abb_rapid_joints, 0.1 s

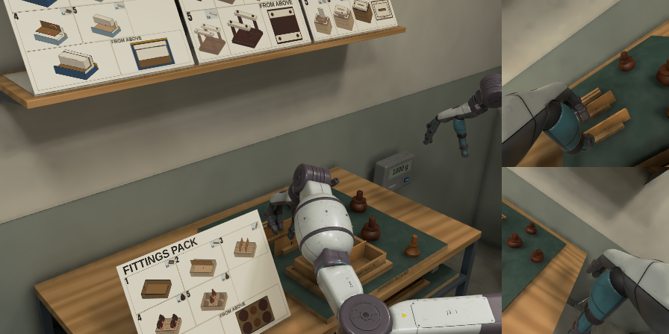R joints 133 55 -63 110 -105 98 -129, 725 -245 267, 0 0 -100, 100 0 0, 119, tips 21 -14 152, 30 130 154, 6 130 155. L joints 113 56 -57 93 64 -80 31, 865 372 100, 0 0 -100, -100 0 0, 33, tips 22 -32 153, 30 -85 155, 6 -85 154. Torso joints 283. Base. Camera -192 1451 1026, 68 -60 -43, -65 -76 3
T_ROB_R: MoveAbsJ [133.3,54.6,-62.6,110.3,-105.0,97.9,-129.4], vmax, fine, tool0;
T_ROB_R: g_MoveTo 119.0;
T_ROB_R: Set_thumb [21.3,-13.6,151.9];
T_ROB_R: Set_index [30.0,129.6,153.6];
T_ROB_R: Set_middle [5.7,130.2,154.5];
T_ROB_L: MoveAbsJ [112.8,56.0,-57.2,92.9,63.9,-80.5,31.2], vmax, fine, tool0;
T_ROB_L: g_MoveTo 32.6;
T_ROB_L: Set_thumb [21.6,-31.6,153.3];
T_ROB_L: Set_index [30.2,-84.5,154.9];
T_ROB_L: Set_middle [6.3,-84.6,154.1];
Set_torso [282.7];
Set_base [0.0,0.0,0.0];

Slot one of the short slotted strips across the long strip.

T_ROB_L: MoveAbsJ [112.5,56.1,-57.3,93.2,63.6,-80.1,31.4], vmax, fine, tool0;
T_ROB_L: g_MoveTo 32.5;
T_ROB_L: Set_thumb [21.7,-31.2,152.9];
T_ROB_L: Set_index [30.1,-84.5,154.9];
Set_base [0.1,0.1,0.0];
